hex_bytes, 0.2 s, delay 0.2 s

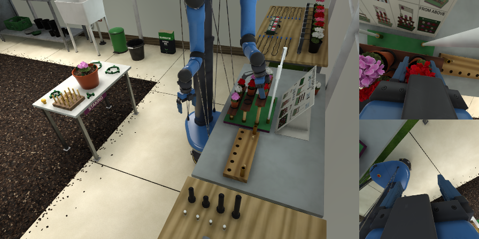R -26 931 1165, 0 100 0, -81 0 -59, 94. L 429 876 1183, 26 96 -12, -40 -1 -92, 52. Base. Camera 1097, -5 66 75, 100 8 0

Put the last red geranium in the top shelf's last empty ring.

8008008008008008000008018017FA80080080045F800800800
